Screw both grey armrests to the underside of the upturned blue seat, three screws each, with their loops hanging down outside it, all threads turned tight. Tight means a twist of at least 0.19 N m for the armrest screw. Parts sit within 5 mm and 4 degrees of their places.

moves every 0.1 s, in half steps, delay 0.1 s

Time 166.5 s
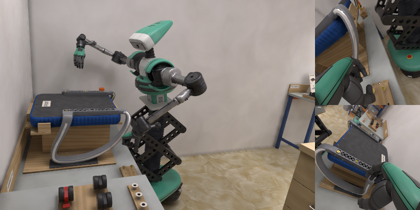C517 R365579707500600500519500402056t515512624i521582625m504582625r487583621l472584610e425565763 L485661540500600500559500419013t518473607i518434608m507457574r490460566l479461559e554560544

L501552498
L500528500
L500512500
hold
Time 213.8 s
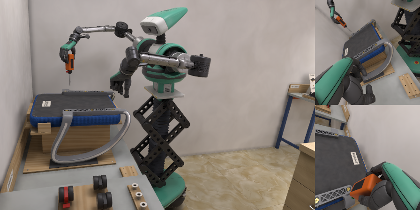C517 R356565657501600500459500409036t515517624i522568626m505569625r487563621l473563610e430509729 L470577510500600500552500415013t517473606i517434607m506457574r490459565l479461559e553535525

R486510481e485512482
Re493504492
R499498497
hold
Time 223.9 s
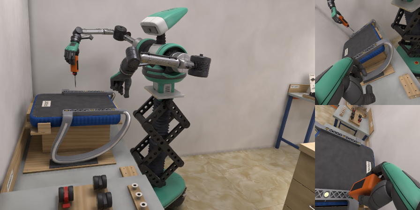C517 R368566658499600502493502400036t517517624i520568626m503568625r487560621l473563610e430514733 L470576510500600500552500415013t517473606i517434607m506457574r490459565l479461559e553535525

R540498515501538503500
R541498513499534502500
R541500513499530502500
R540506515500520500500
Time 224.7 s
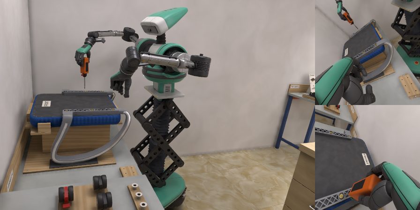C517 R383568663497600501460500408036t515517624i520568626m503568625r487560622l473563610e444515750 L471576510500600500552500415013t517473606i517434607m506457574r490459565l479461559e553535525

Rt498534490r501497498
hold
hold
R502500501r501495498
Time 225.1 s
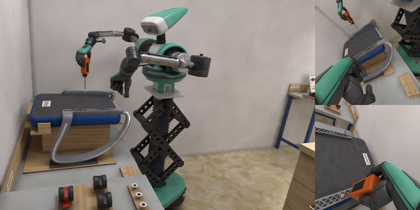C517 R383569664497600502460500408036t513517624i520567626m503569625r487561621l473563610e445516751 L470577510500600500552500415013t517473606i517434607m506457574r490459565l479461559e553535525

R503504502
R506508501
R504508500
R503504499
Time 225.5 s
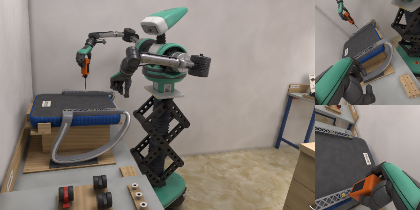C517 R384570664497600502460501408036t513517624i520567626m503569625r487561621l473563610e445516751 L471576510500600500552500415013t517473606i517434607m506457574r490459565l479461559e553535525

R502502501
hold
Rt502534490
hold
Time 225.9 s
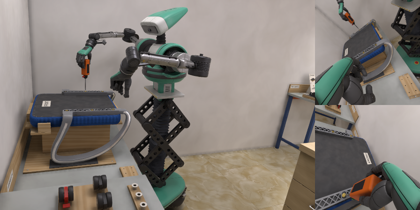C517 R384571664497600502460500408036t513517624i520567626m503569625r487561621l473563610e445517752 L471576510500600500552500415013t517473606i517434607m506457574r490459565l479461559e553535525

hold
R501498498498500499500
hold
R501502498498502499500
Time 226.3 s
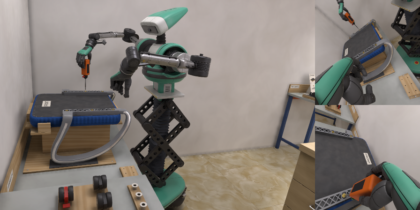C517 R384571664498600501460500408036t513517624i520567626m503568625r487561621l473563610e445517752 L471577510500600500552500415013t517473606i517434607m506457574r490459565l479461559e553535525

R501506498498502499500
R503510499498500499500
R502512501
R502512501
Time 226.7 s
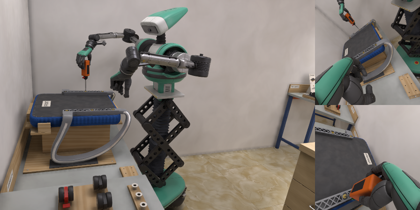C517 R384573663498600500459499409036t513517624i520567626m503568625r487561621l473563610e445518752 L471576510499600500552500415013t517473606i517434607m506457574r490459565l479461559e553535525

R502516501
hold
hold
hold
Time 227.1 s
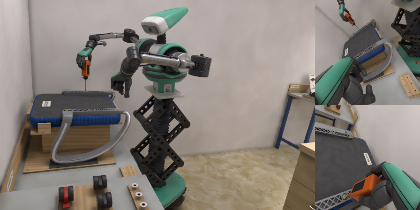C517 R384573663498600500459499409036t513516624i520567625m503568625r487561621l473563610e445518752 L471577510499600500552500415013t517473606i517434607m506457574r490459565l479461559e553535525

hold
hold
Rt503535490i500481494r501496499
hold
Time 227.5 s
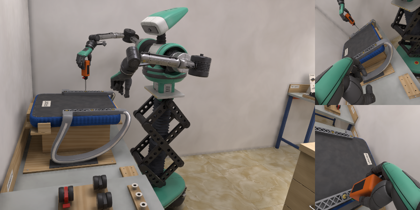C517 R384573663498600500460499409036t513516624i521567626m503568625r487561621l473563610e445518752 L471577510499600500552500415013t517473606i517434607m506457574r490459565l479461559e553535525

hold
hold
hold
hold
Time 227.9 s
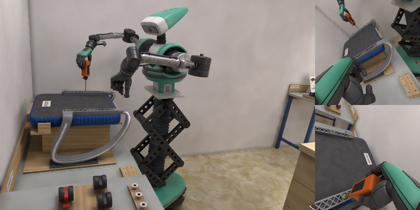C517 R384573663498600500460499409036t513516624i521567626m504568625r487561621l473563610e445518752 L471576510499600500552500415013t517473606i517434607m506457574r490459565l479461559e553535525

hold
hold
hold
R499512502t504535490
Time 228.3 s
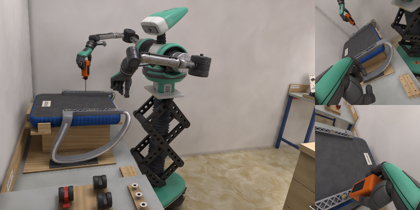C517 R384573663498600500460499409036t513516624i521567626m504568625r487561621l473563610e445518752 L471576510499600500552500415013t517473606i517434607m506457574r490459565l479461559e553535525

hold
hold
R502512501
hold
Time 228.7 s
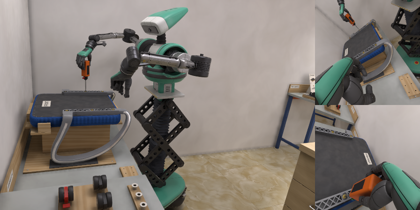C517 R384573663498600500459499409036t514516624i521567626m504568625r487560621l473563610e445518752 L471576510499600500552500415013t517473606i517434607m506457574r490459565l479461559e553535525

hold
R501512503
hold
hold
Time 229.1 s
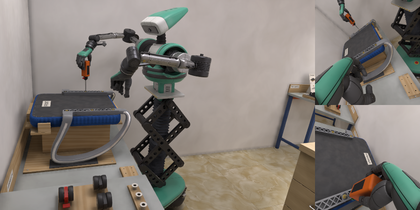C517 R384573663498600500460499409036t514516624i521567626m504568625r487560621l473563610e445518752 L471576510499600500552500415013t517473606i517434607m506457574r490459565l479461559e553535525

hold
hold
R502512501
hold
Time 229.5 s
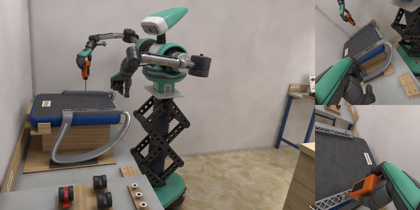C517 R384574663498600500460499409036t514516624i521567626m504568625r487560621l473563610e445518752 L471576510499600500552500415013t517473606i517434607m506457574r490459565l479461559e553535525

R501512503
R499512502
hold
hold
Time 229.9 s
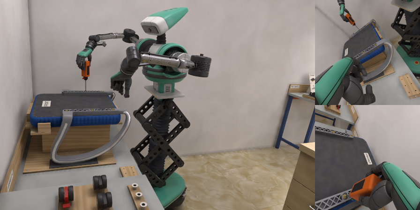C517 R384574663498600500459499409036t514516624i521567626m504568625r487560621l473563610e445518752 L471576510499600500552500415013t517473606i517434607m506457574r490459565l479461559e553535525

hold
hold
hold
hold
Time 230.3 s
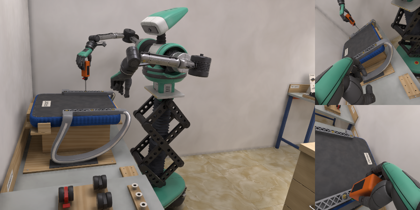C517 R384574663498600500459499409036t514516624i521567626m504568625r487560621l473563610e445518752 L471576510499600500552500415013t517473606i517434607m506457574r490459565l479461559e553535525

hold
hold
hold
hold
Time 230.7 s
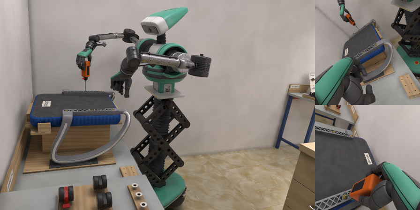C517 R384574663498600500460499409036t513516624i521567626m504568625r487560621l473563610e445518752 L471576510499600500552500415013t517473606i517434607m506457574r490459565l479461559e553535525

Rt506535490
hold
hold
R499512502t510535490
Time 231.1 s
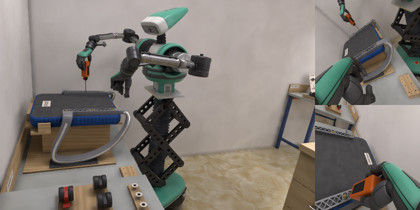C517 R384574663498600500460499408036t508516624i522565625m504569625r488561621l473563610e445518752 L471576510499600500552500415013t517473606i517434607m506457574r490459565l479461559e553535525

Rt513536490i498483494m500487496
Rt517537491i498485495
Rt521537490r500495498
Rt524538490i499487496
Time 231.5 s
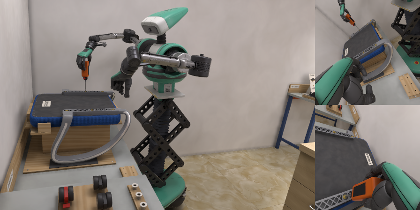C517 R384574663498600499461498408036t503515623i521563625m505569625r488561621l473563610e445518752 L471576510499600500552500415013t517473606i517434607m506457574r490459565l479461559e553535525

hold
Rt526539489i499487495r501496499
R499508502
R499504502501502498500
R501500503501492498500
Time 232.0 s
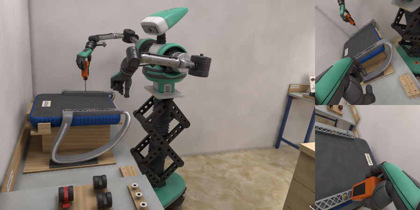C517 R384574663498600499462499407036t504515623i522563625m505569625r487560621l473563610e445518752 L471576510499600500552500415013t517473606i517434607m506457574r490459565l479461559e553535525

R501494503501482498500
R501494503500474500500
R502492501500468500500t523538488i498484494m499486495
R504492500500464500500
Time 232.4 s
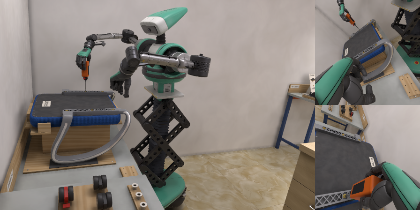C517 R384574664498600500482499402037t513516624i522566625m504569625r488558621l473563610e442519750 L470576510500600500552500415013t517473606i517434607m506457574r490459565l479461559e553535525

R504492500498464499500t518537488i498481493r500498499
R504492500498464499500
R503492499500464500500t511535489i498479493m500488496r499501500
R503490499499466502500t507535489r500501501
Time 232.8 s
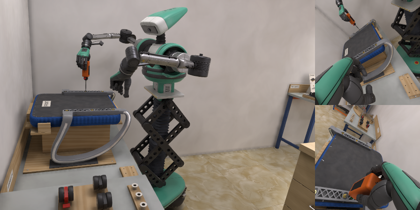C517 R384574664499600499511499401035t524517624i521568626m503567625r488556620l473563610e438519747 L470576510500600500552500415013t517473606i517434607m506457574r490459565l479461559e553535525

R503490502499470502500t503534490m501491497
R503490502500482500500t500533490i500478493
R502490501501492498500t497532491r500501500
Rt494532491r500502501
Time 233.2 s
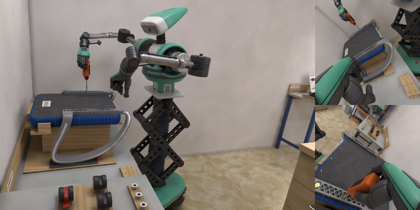C517 R385573664499600499526499403034t528519624i519569626m504565625r488557621l473563610e436518744 L471576510499600500552500415013t517473606i517434607m506457574r490459565l479461559e553535525

Rt493532491
R500500500t493532490m501492496
R500500500500500500500t493532490m501491496
hold
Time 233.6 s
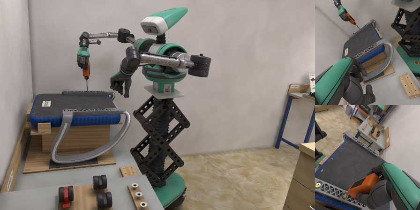C517 R385573664499600499526499403035t524518625i519569626m504567625r487560622l473563610e436518744 L470576510500600500552500415013t517473606i517434607m506457574r490459565l479461559e553535525

Rt494533491r500498499
R502498501
R502494501t495533490i501478493
R503488502
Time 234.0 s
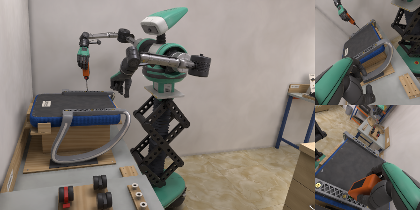C517 R385573664499600499526499403036t519517625i520568626m504567625r487560622l473563610e436518744 L471577510500600500552500415013t517473606i517434607m506457574r490459565l479461559e553535525

R513476505500502500500t497534490r501496498
R526466510500504500500
R538466514501512503500
R544474515501522503500
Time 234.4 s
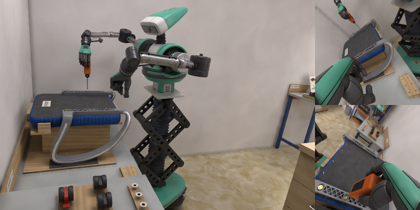C517 R388568666499600499524499403036t515517625i522568626m504569625r488559621l473563610e438518746 L470577510500600500552500415013t517473606i517434607m506457574r490459565l479461559e553535525

R541484513501530503500
R535490511500536500500
R531494510500538500500
R531496510501538503500
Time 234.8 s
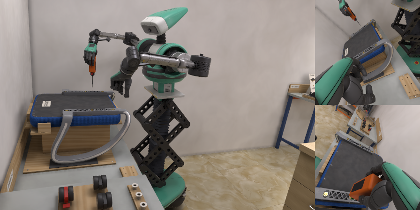C517 R397566669497600499498499400036t515517625i522568626m504569625r488559621l473563610e449526757 L471576510500600500552500415013t517473606i517434607m506457574r490459565l479461559e553535525

R531496510503538504500
R531496510501538503500
R533498511502536501500
R535502511502532501500
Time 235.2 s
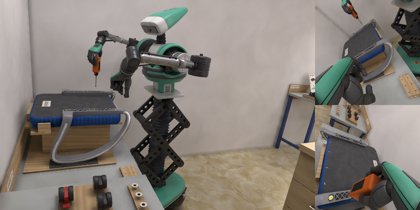C517 R403566671495600501472499404036t515517625i522568626m504569625r488559621l473563610e455538762 L471576510499600500552500415013t517473606i517434607m506457574r490459565l479461559e553535525

R537504512502524501500
R536508513500514500500
R528508511500506500500
R521508507
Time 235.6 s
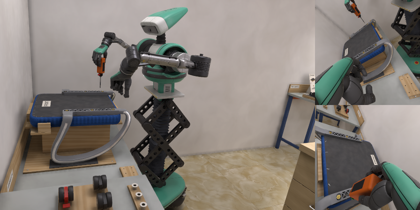C517 R410567674494600501460499408036t515517625i522568626m504569625r488559621l473563610e460550764 L471576510499600500552500415013t517473606i517434607m506457574r490459565l479461559e553535525

R511504504
hold
hold
R500500500
R502504501497500496500
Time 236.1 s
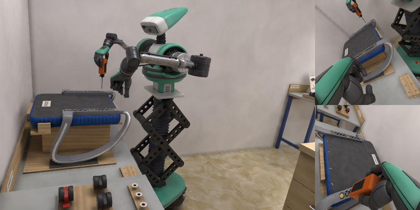C517 R411568675494600502460499408036t515517625i522568626m504569625r488559621l473563610e461552764 L471576510500600500552500415013t517473606i517434607m506457574r490459565l479461559e553535525

R501510503496500495500
R501512503496500495500
R501508503
hold
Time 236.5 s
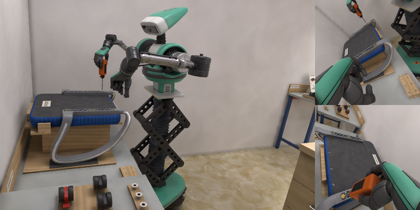C517 R411571675497600499460498408036t515517625i522568626m504569625r488559621l473563610e462554764 L471576510500600500552500415013t517473606i517434607m506457574r490459565l479461559e553535525

R500500500
hold
hold
hold
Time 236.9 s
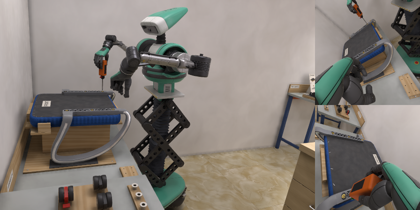C517 R411571675497600499460498408036t515517625i522568626m504569625r488559621l473563610e462555764 L471576510500600500552500415013t517473606i517434607m506457574r490459565l479461559e553535525

hold
R502498501498502499500
R502502501
R502508501
R500512500501500498500
R500512500
